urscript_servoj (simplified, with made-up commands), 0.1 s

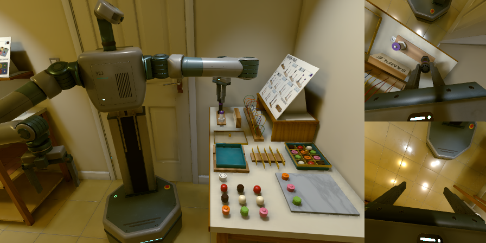R joints 61 50 -68 128 -105 100 -107, 465 -237 78, 0 0 -100, 0 100 0, 128. L joints 86 65 101 120 -85 -85 -72, -115 641 114, 0 0 -100, -92 -40 0, 31. Torso joints 725. Base. Camera 1152 160 635, -88 14 -45, 18 98 -6
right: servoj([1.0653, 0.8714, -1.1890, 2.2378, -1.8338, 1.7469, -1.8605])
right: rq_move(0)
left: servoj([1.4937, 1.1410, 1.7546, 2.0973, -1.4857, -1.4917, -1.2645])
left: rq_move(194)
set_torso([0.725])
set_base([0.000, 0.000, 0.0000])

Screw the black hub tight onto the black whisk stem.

left: servoj([1.4820, 1.1364, 1.7622, 2.0989, -1.4790, -1.4881, -1.8468])
left: rq_move(255)
set_base([0.000, 0.000, -0.0002])
